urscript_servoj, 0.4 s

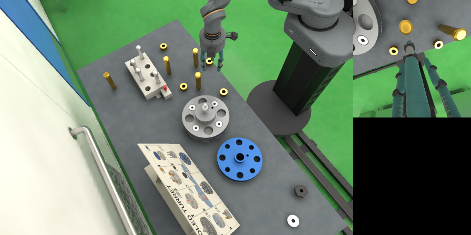R joints 55 -56 30 116 -10 39 -33, 482 -121 159, 0 0 -100, 40 -92 0, 58. Torso joints 819. Base. Camera 877 463 1122, -12 -42 -90, -86 49 -11
servoj([0.9567, -0.9790, 0.5204, 2.0286, -0.1768, 0.6891, -0.5679])
rq_move(139)
set_torso([0.819])
set_base([0.000, 0.000, 0.0000])

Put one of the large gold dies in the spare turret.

servoj([1.1183, -0.9610, 0.5915, 2.1089, -0.1412, 0.5103, -0.9271])
